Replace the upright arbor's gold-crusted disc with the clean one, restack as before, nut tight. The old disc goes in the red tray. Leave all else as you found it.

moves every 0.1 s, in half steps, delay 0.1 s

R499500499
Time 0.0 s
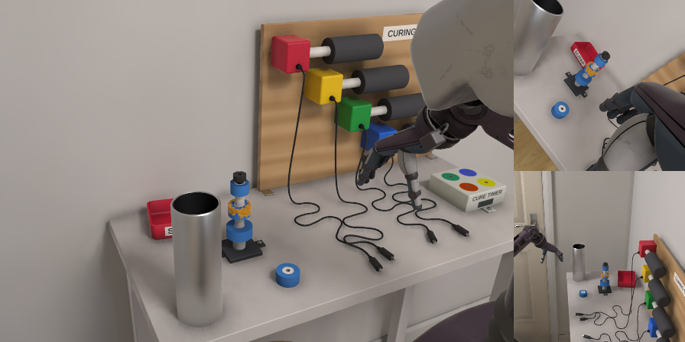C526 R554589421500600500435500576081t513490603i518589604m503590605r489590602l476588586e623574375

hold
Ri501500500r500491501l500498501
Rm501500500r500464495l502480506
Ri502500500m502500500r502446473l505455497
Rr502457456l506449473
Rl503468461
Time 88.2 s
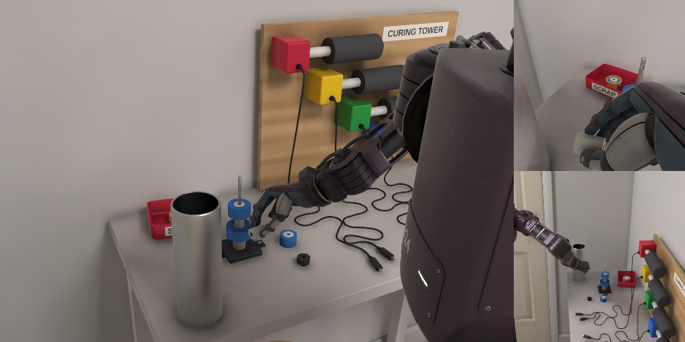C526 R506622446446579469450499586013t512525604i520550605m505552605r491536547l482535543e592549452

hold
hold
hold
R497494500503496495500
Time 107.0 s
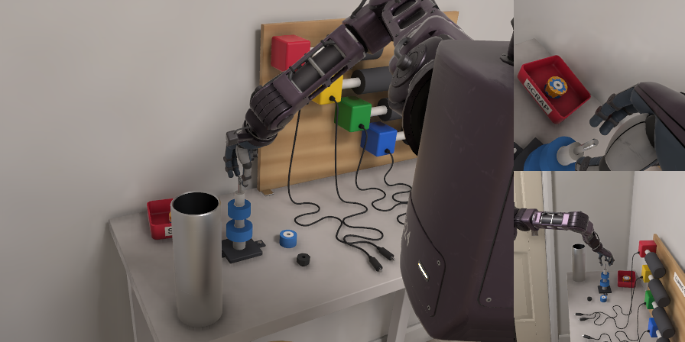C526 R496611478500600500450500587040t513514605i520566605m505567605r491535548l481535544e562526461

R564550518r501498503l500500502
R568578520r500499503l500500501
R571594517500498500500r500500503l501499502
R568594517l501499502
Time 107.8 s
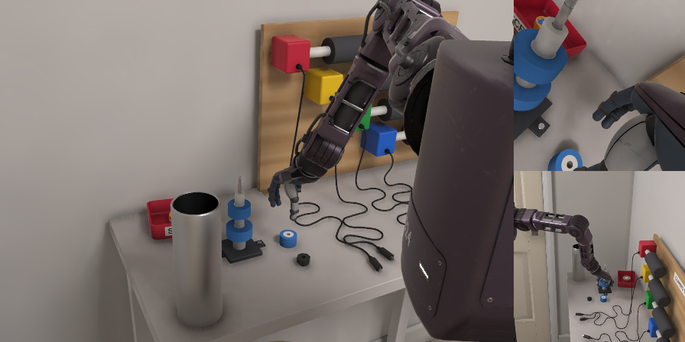C526 R521640485499600500449500586052t513507604i520572605m505572605r492533555l482533550e560536462

R501528499
hold
hold
hold
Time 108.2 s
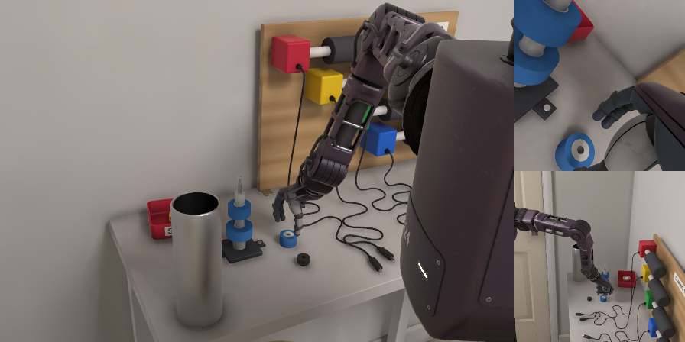C526 R522645485500600500449500586052t513507604i520572605m505572605r492533555l482533550e559539463

R500516497t500504500i500498500m500498500
R501534499t500509500i500496500m500496499r500501499l500500499
R500542497499498499500t500503500i500499500m500499500r500501500l500500501
R499536499t500508499i500495499m500495499r500500499l500500499
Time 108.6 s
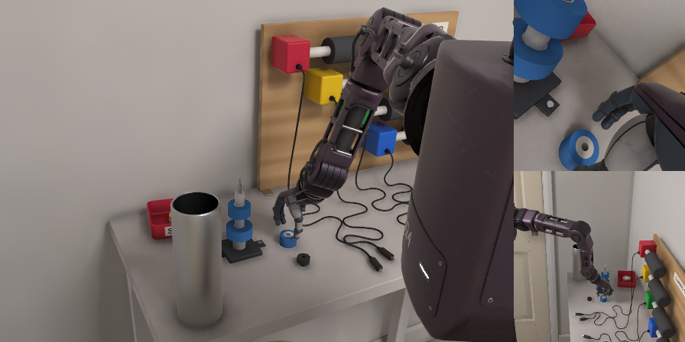C526 R522650485500600500449500586044t513512604i520569605m505569605r492534555l482533549e556544463

R500522497t500498500i500499500m500499500r500500501l500500501
Ri500499500
hold
Rt500504500i500495500m500496500
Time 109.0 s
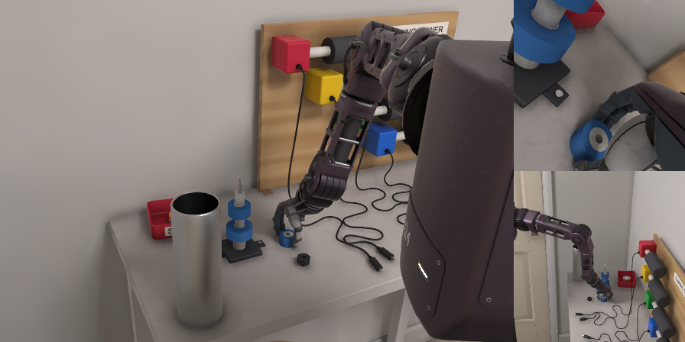C526 R522654485500600500448500586042t513513604i520567605m505567605r492534555l482533550e555546462

hold
Ri500495500m500496500
Rt500504500i500495500m500496500
Rt500499500i499500500m500496500
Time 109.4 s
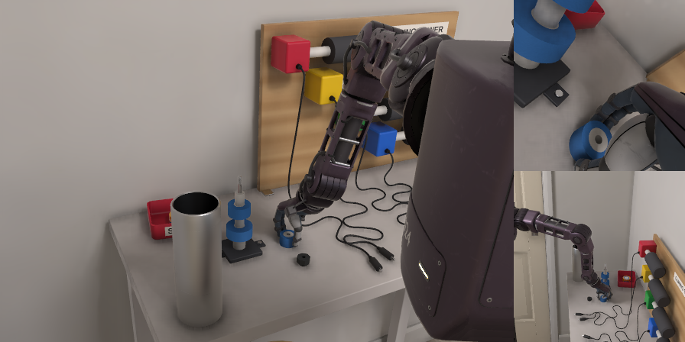C526 R522654485500600500448500586035t513516604i520563605m505563605r492534556l482533550e555546462

Ri500501500m500496500
Rt500504500i500498500m500499500
Rt501512498i500494499m500498499r500500498l500500498
Rt501513498l501500498
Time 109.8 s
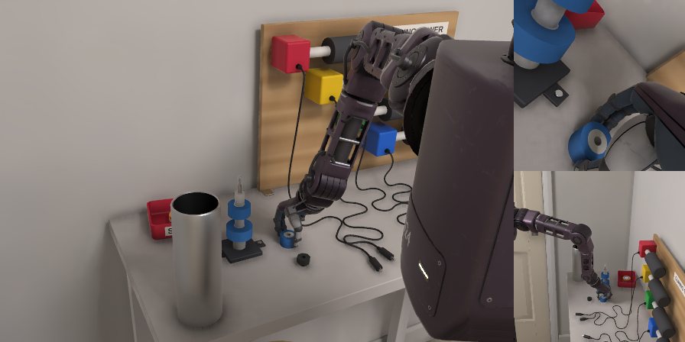C526 R522654485500600500448500586035t513514605i520563605m505561605r492534556l482533550e555546462

Rt500509498m500497499r500500497
Rt500510498i499494499m500496499l501500498
Rt501512498i499493499m500495499r500500498
Rm500494499r500500498l500500498
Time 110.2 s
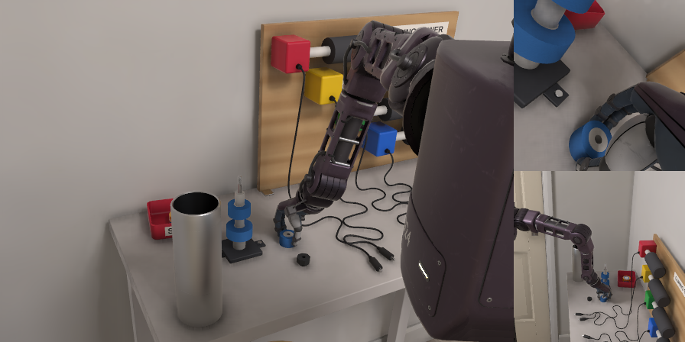C526 R522654485500600500448500586032t512517604i520562605m505562605r492534553l483533548e555546462

Rt501513498i499492499r500500498l500500498
R499486499t501514497m499493498r500500498
R499464499r499500498l500500498
R495438497t502515497i499492498r499500498
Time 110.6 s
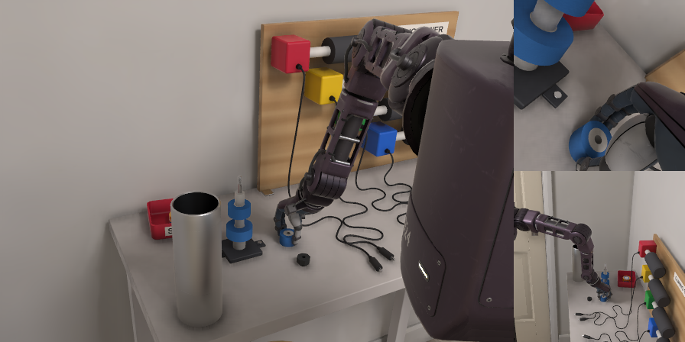C526 R522652485500600500449500586031t512517604i520561606m505561605r492534550l483533546e555545462

R490418495i499491498r500501498l500501498
R485406495
R476402492t502517496i499490498m500493498r500501499
R465402488500502500500t502518496m500492498l500501499
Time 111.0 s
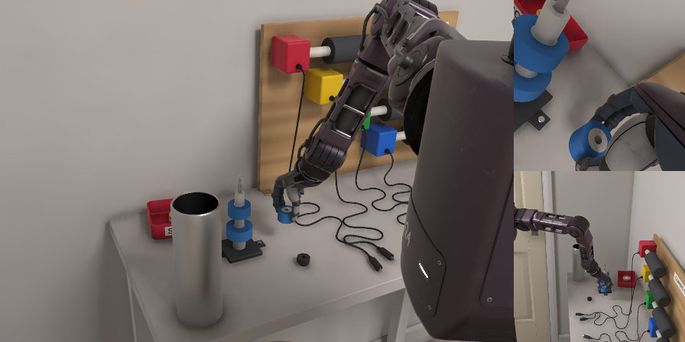C526 R520635485500600500449500586031t513517605i520561605m505561605r492535548l482534543e562533462

R453400486r499501499
R442400482
R430402479
R426410477
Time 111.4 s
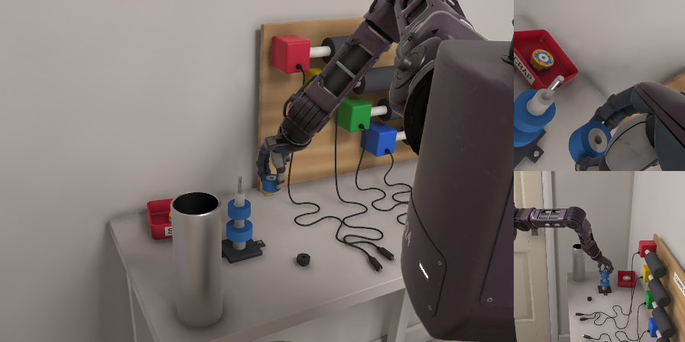C526 R510615482500600500449500586031t513517605i520561605m505560605r491535547l482534543e566521460

R425418476e493492498
R439448479e490510504
R458492486e484528509
R481520493e484528509
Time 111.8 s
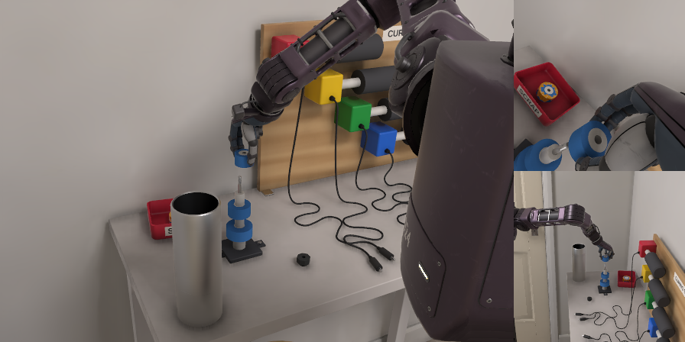C526 R497602478500600500449500586031t513517605i520561605m505560605r491535547l482535543e565518459

R492518497t501518496r500501499l500501500e491518505
Re496504501
hold
hold
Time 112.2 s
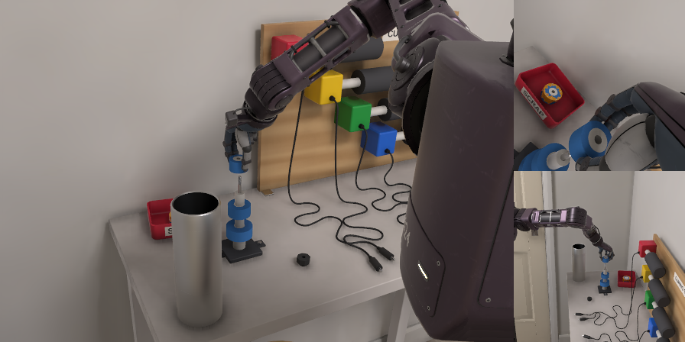C526 R495605477500600500449500586031t513517605i520561605m505560605r491536547l481535543e563522460

hold
hold
R501510501
R503518500
R503520500
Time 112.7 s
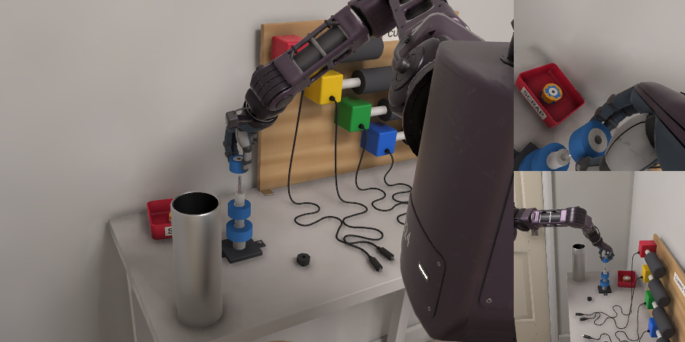C526 R495605478500600500449500586031t513517605i520561605m505560605r491536547l481535543e563522460

R500516500
R500516500
R500514497
R500508497
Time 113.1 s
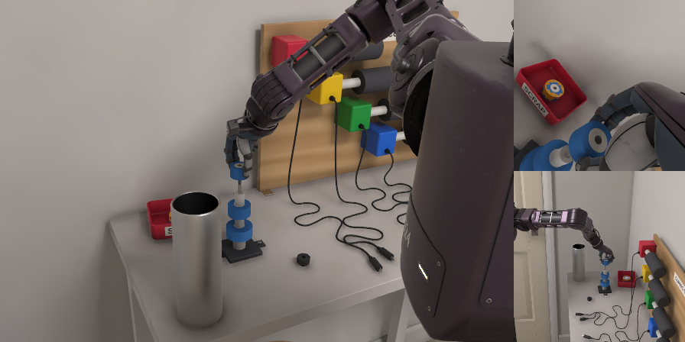C526 R496609478500600500449500586031t513517605i520561605m505560605r491536547l481535543e561524461

hold
hold
hold
R499518499
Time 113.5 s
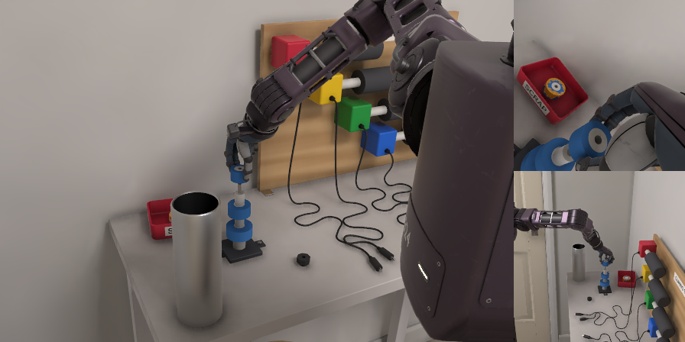C526 R496610478500600500449500586031t513517605i520561605m505560605r491536547l481535543e561525461

R499534499
R500540497500502500500
R500534497
R499522499
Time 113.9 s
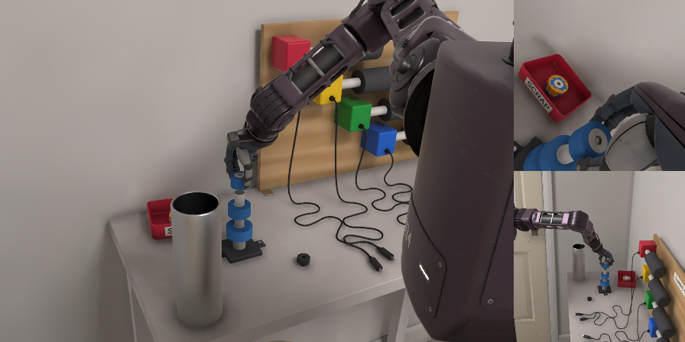C526 R496616478500600500450500587031t512517605i520561605m505560605r491536547l481535543e559529462

hold
hold
hold
hold
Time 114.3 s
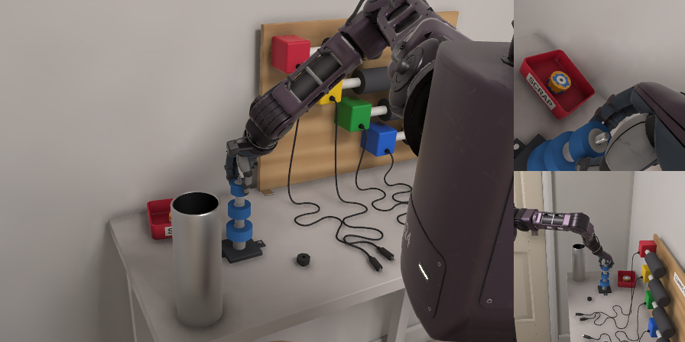C526 R496618478500600500450500587031t512517605i520561605m505560605r491536547l481535543e559530462

hold
R499498499t500515496i499492498m501495498
Rt500506499i500497499m500498499
Rt500499500i500501500m500501500
R500498497t501497500i500503500m499503500
Rt501495500i500505500m500505500
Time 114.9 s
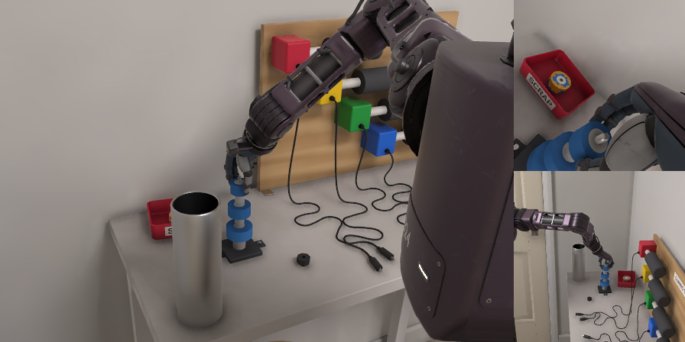C526 R495618478500600500450500587034t512515605i520562605m505561605r491536547l481535543e559530462

R500494497t500499500i500501500m500501500
R499478499t500495500i500505500m500505500r500499502l500499502
R500458497r500499503l500499503
R504434496t500497500m500504500r500498506l500499503
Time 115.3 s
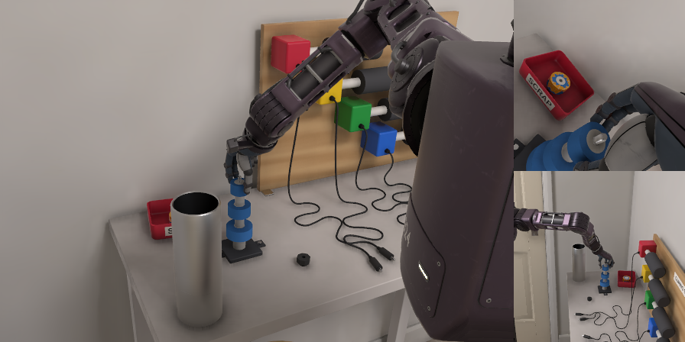C526 R496616478500600500450500587040t512512605i520565605m505565605r491536547l481535543e559529462

R515424492500498500500t500501500i500499500m501500500l501499504
R544452483500494500500t500502500r500500503
R574498472500490500500m500499500r500500502
R590536466500488500500r500500502l500500501
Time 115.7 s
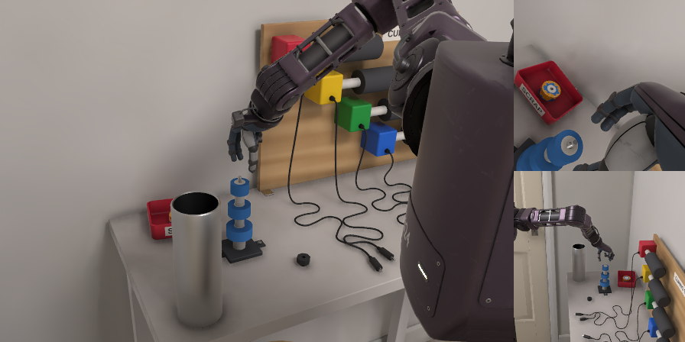C526 R501604476500600500448500585044t512511605i520567605m506567605r491534553l482534548e567516458

R590558466500488500500l500500501
R581574468500488500500l500500501
R570582473499490499500r500500501
R558592478499492499500
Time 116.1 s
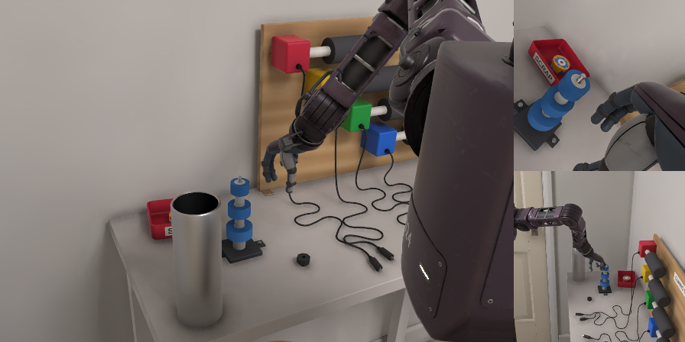C526 R517615470499600500442499581043t512511605i520567605m505567605r491534555l482534549e572517458

R548600482500494497500
R532602485501496499500
R520598490500496500500l500499501
R510578494500498500500
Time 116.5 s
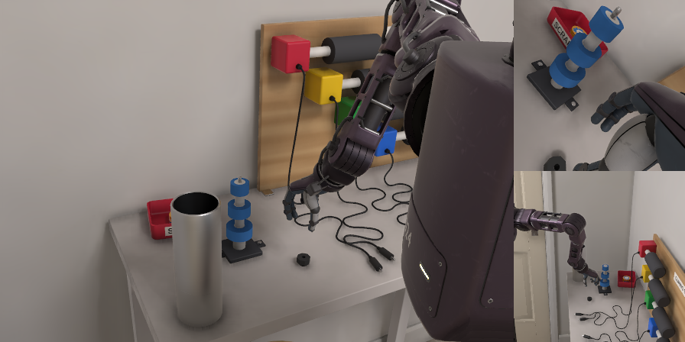C526 R527634467500600500438500579043t512511605i520567605m505567605r491534555l482534549e568530461

R504554496
R500528497l501500500
hold
hold
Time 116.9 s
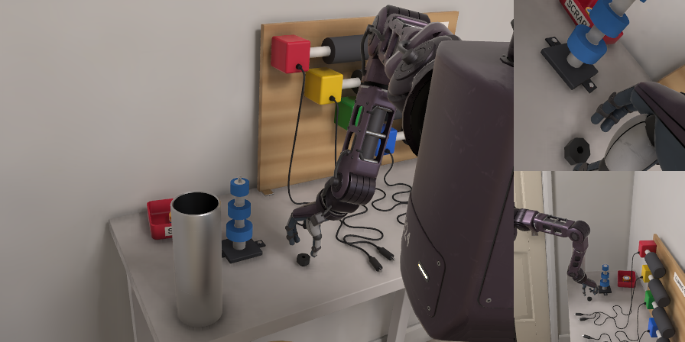C526 R529647466500600500437500578043t512511605i520567605m505567605r491534555l482533550e560540462

R500498497
hold
R499502499500504500500
R499506499500514500500
R500514497501522499500t500503500i500498500m500499500
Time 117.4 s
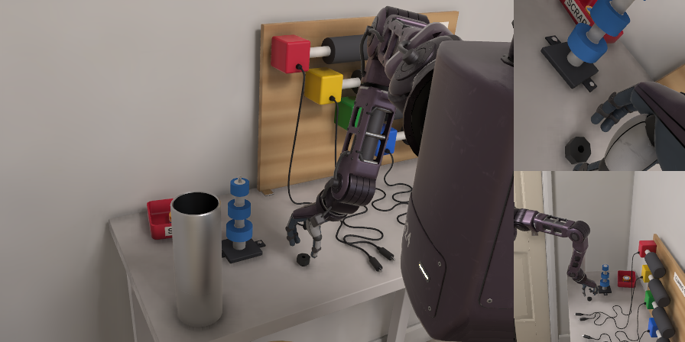C526 R529647466500600500438500579043t512511605i520567605m505567605r491534555l482533550e560540462

R500522497501526499500t501509499i499495500m500496500r500500499l500500499
R501526499500520500500t500502500i500499500m500499500r500499500l500500501
R500526500500510500500t500508499i500496499m500496499r500500499l500500499
R499522499t500502500i500498500m500499500r500500501l500500501
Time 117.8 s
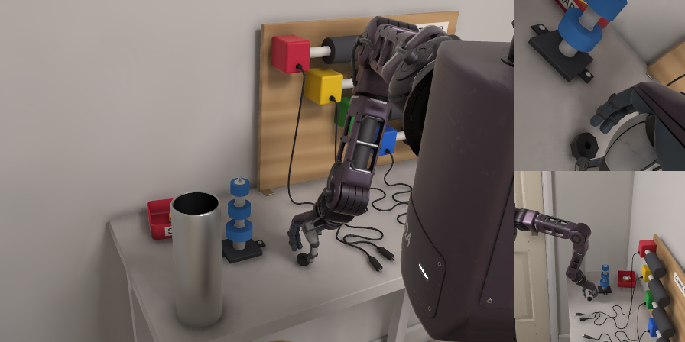C526 R529652466500600500452500587036t513516604i520564605m505565605r491534555l482533550e556546462

Rt500508499i500495500m500496500r500500499l500500499
Rt500497501i500501501m500500501r500500501l500500501
Ri500502500
Rt500502500i500495500m500496500
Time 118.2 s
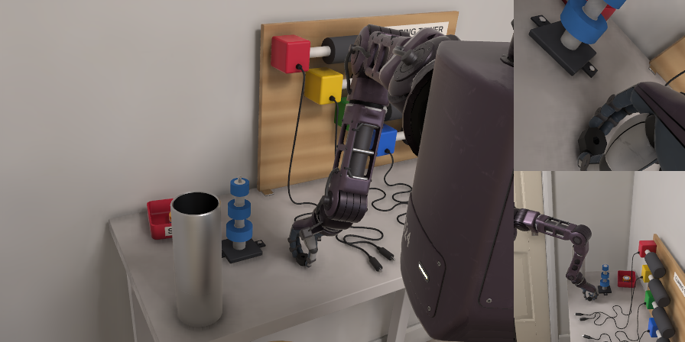C526 R529654466500600500452500588028t513521604i520560605m505562605r492534555l482533550e555547462

Rt500505500i500494500m500495500
Rm500495500
Rt499500500i500499500m500495500
Rt500499500m500495500
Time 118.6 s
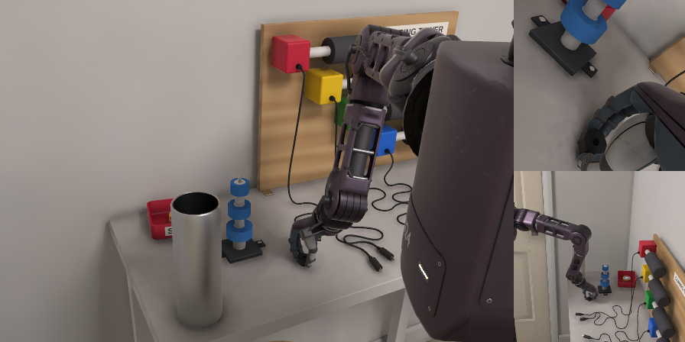C526 R529654466500600500452500588024t513521605i520557606m505558605r492534556l482533550e555547462

Rt500505499i500497499m500499499
Rt501513497i499494498m500497498r500500498l500500498
Rl501500498
Rt501513497i499494499m500495499r500500497
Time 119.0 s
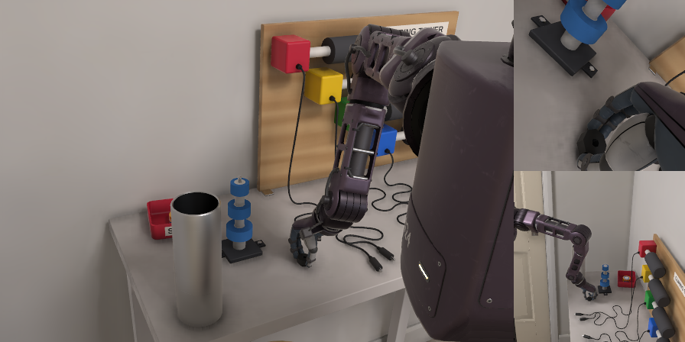C526 R529654466500600500452500588023t513521605i520556605m505557605r492534555l482533550e555547462

Ri499493499l501500498
Rm500495498r500500498
Rm500494498r500500498l500500498
Rt501513497i499493498r500500498l500500498
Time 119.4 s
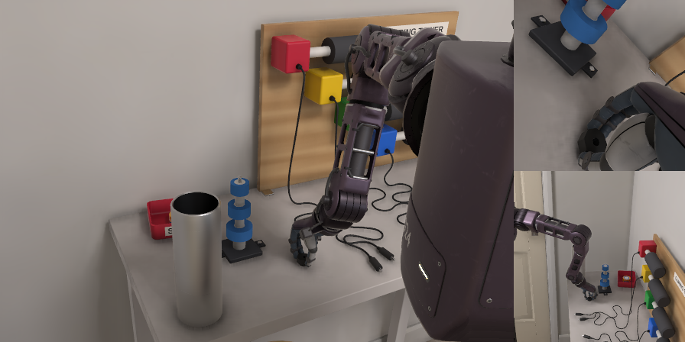C526 R529654466500600500452500588021t513522605i520556606m505557605r492534552l483533547e555547462

R500496497
R499478499r500500498l500501498
R499454499
R497430500500496500500
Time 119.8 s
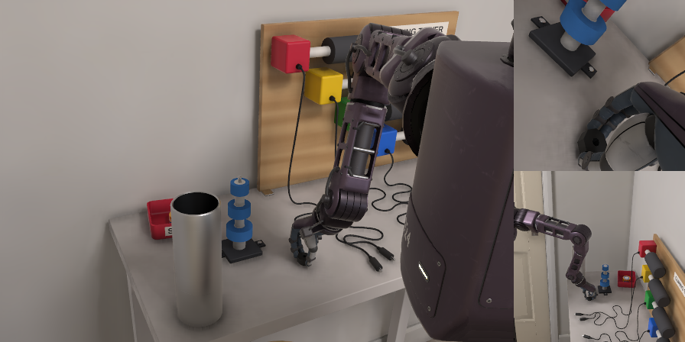C526 R529651466500600500452500588021t513522605i520556605m505557605r492534550l482533545e557543463

R493414501500488500500t501513496r500501498l500501498
R484406503500476500500t501514496i499493498m500494498
R477406504500464500500t502516495i499492497m500493497
R467416508500448500500t502517495i499491497m500492497r500501499
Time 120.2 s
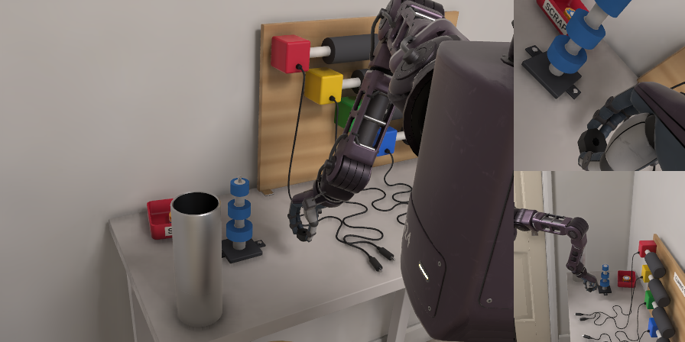C526 R528636467501600500445500583021t513523605i520556605m505557605r492534548l482534543e566532461

R460428512500434500500
R457442514500430500500
R457452512499430501500r500501499
R457458512499428501500
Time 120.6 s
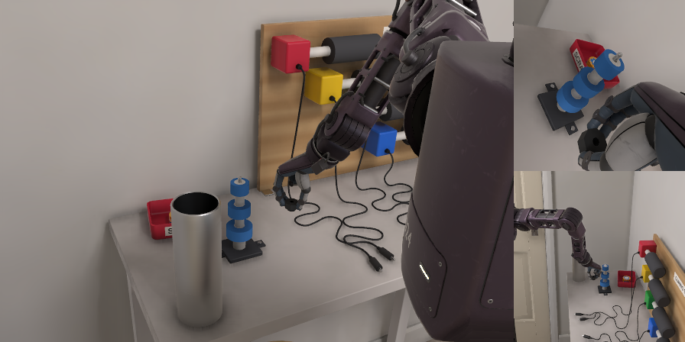C526 R520621469501600500416500554021t513523605i521556605m505557605r492535547l482535543e574520458

R457460512499428501500
R457460512500428500500
R455458510500430500500
R455458510500430500500
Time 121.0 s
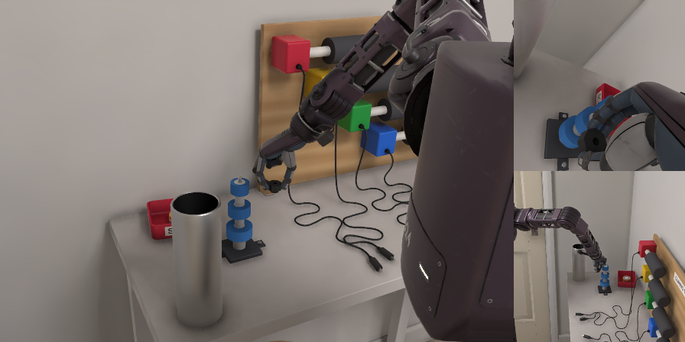C526 R512613472500600500400500506021t513523605i521556605m505557605r492536547l482535543e575519457

R455458510500428500500
R455460510499428499500
R455462510499430499500
R457470509499432499500
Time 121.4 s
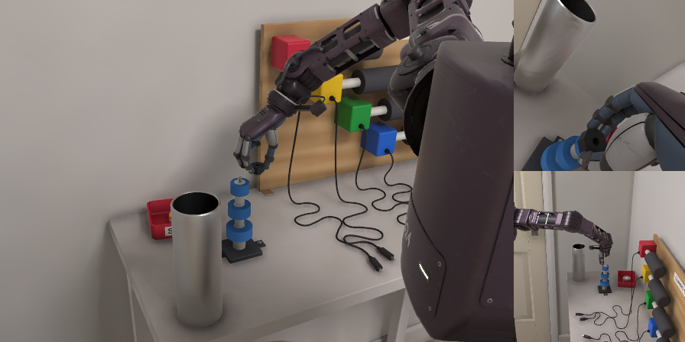C526 R503605475500600501410500457021t513523605i521556605m505557605r492536547l482535543e571525459

R461482508500438500500
R474508504500456500500
R487528501500478500500
R497526497
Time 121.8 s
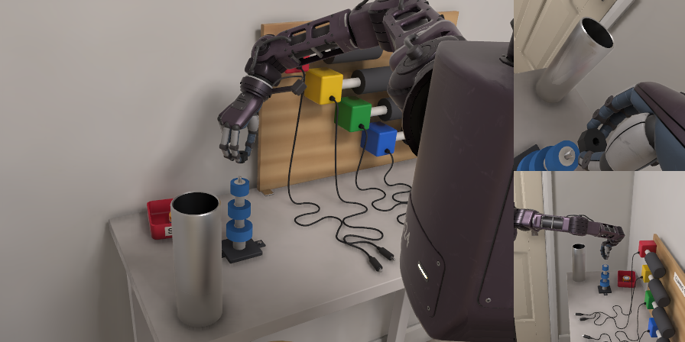C526 R495602478500600500436500423021t513523605i521556605m505557605r492536547l482535543e558535463

hold
R502500496500500500500
hold
hold
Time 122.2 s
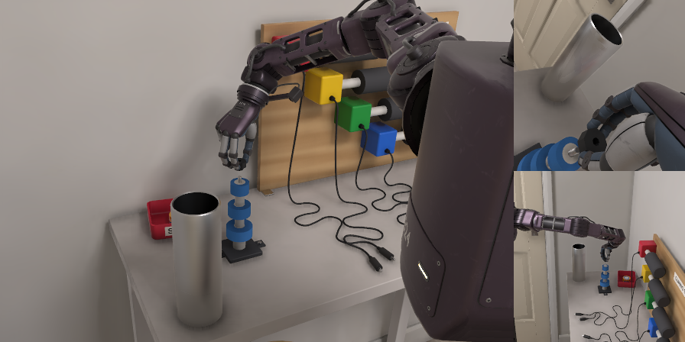C526 R495605478500600500437500422021t513523605i521556605m505557605r492536547l482535543e558535463

R499512499
R500524500
R501526499
R501520499
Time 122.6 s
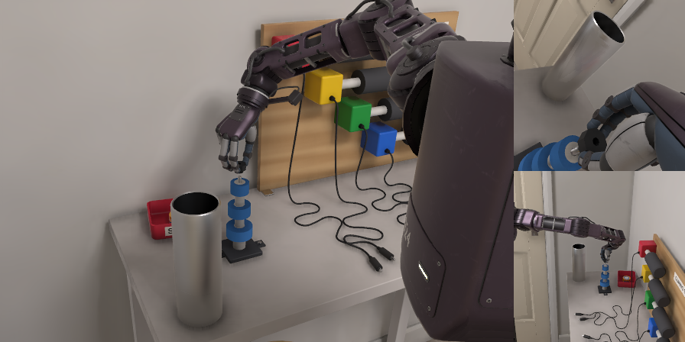C526 R495607478500600500437500422021t513523605i521556605m505557605r492536547l482535543e557536463

R500518497
R500516497
R500510497
hold
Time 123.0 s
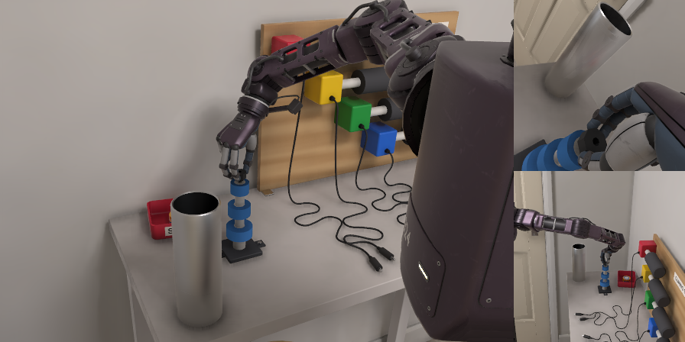C526 R495612478500600500437500422021t513523604i521556605m505557605r492536547l482535543e555538463

hold
R497498497500514500500
R497496497500530500500
R499498496500552500500
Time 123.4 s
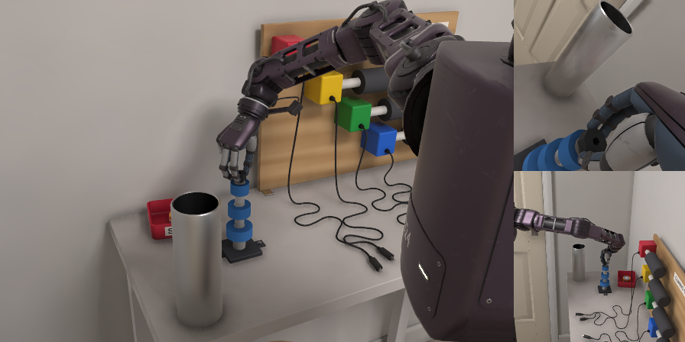C526 R495611478500600500435500424021t513523605i521556605m505556605r492536547l482535543e556537463

R499498496500572500500
R499498496500594500500e542456493
R499498499500606500500
R499498499500592500500
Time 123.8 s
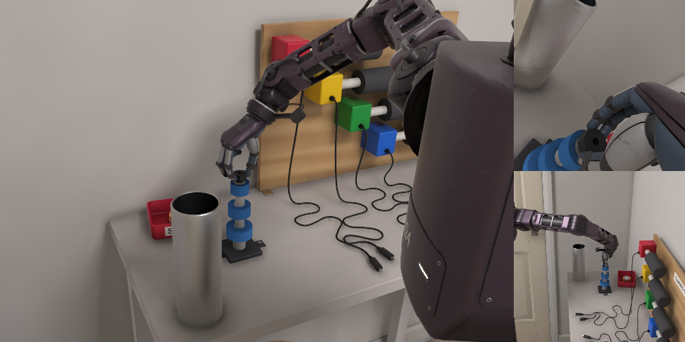C526 R495611478501600500404501472021t513523605i521555605m505556605r492536547l482535543e565527461

R499498499501572501500
R499496499501558501500
R497496497500554500500
R496496498499564501500
